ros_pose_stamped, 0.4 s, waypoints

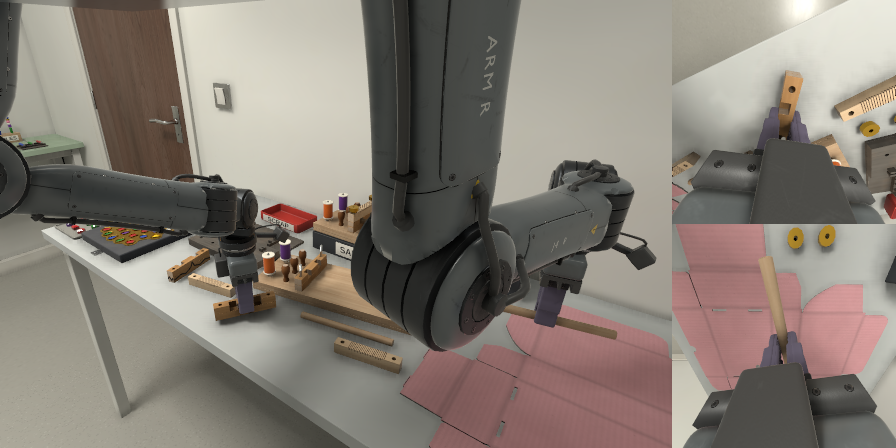R 422 -320 124, 0 0 -100, 98 19 0, 13. L 238 182 33, 0 0 -100, 53 85 0, 17. Base. Camera -168 -340 503, 73 53 -42, 59 -81 1
right_pose: {position: {x: 0.4222, y: -0.3195, z: 0.1244}, orientation: {x: 0.635, y: 0.773, z: -0.001, w: 0.000}}
right_gripper: {position: 0.0125}
left_pose: {position: {x: 0.2385, y: 0.1819, z: 0.0329}, orientation: {x: 0.276, y: 0.961, z: 0.001, w: 0.001}}
left_gripper: {position: 0.0170}
base: {forward: 0.0000, left: 0.0000, turn_left: 0.000}

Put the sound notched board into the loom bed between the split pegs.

right_pose: {position: {x: 0.4221, y: -0.3192, z: 0.1243}, orientation: {x: 0.635, y: 0.773, z: -0.001, w: 0.000}}
right_gripper: {position: 0.0000}
left_pose: {position: {x: 0.2490, y: 0.1739, z: 0.1104}, orientation: {x: 0.413, y: 0.911, z: 0.001, w: 0.000}}
left_gripper: {position: 0.0000}
base: {forward: 0.0000, left: 0.0001, turn_left: 0.000}
